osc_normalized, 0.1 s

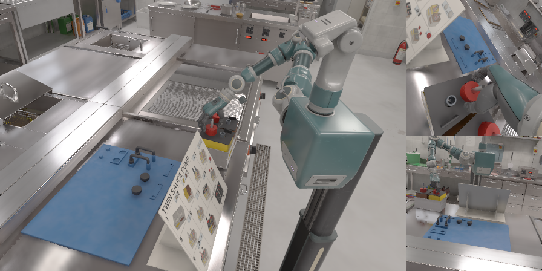R 275 -421 174, -1 0 -100, 96 27 -1, 62, tips 15 8 125, 23 85 126, 6 85 126, -10 40 66, -22 39 59. Base. Camera 475 683 892, -12 -82 -57, -99 9 8

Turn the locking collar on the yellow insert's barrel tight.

[0.000, 0.000, 0.000, -0.003, 0.000, 0.078, -0.30, 0.000, 0.000, 0.000, 0.000, 0.000, 0.000, 0.000, 0.000, 0.000, 0.000, 0.000, 0.000, 0.000, 0.000, 0.000, 0.000, 0.000, 0.000]
